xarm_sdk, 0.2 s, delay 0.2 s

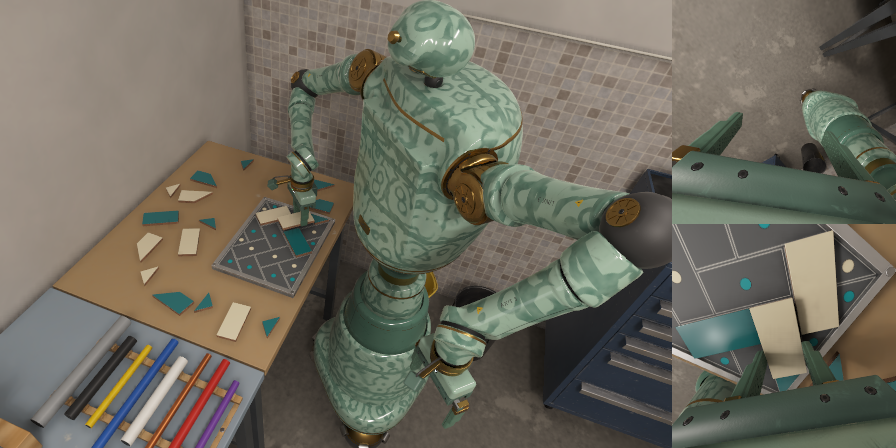R 225 -247 843, 0 0 -100, 3 -100 0, 49. L 212 441 997, 0 0 -100, -1 -100 0, 110. Base. Camera 599 713 1808, -33 -64 -69, -92 39 8
right.set_servo_cartesian([225.3, -247.4, 842.9, 179.8, 0.0, 1.8])
right.set_gripper_position(382)
left.set_servo_cartesian([212.2, 441.1, 997.0, 179.9, -0.1, -0.3])
left.set_gripper_position(850)
base.move(0.0, 0.0, 0.0)

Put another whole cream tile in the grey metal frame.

right.set_servo_cartesian([225.4, -248.2, 830.3, 179.8, -0.1, 1.8])
right.set_gripper_position(305)
left.set_servo_cartesian([212.3, 441.0, 996.9, 179.9, -0.1, -0.3])
base.move(-0.1, 0.0, 0.0)
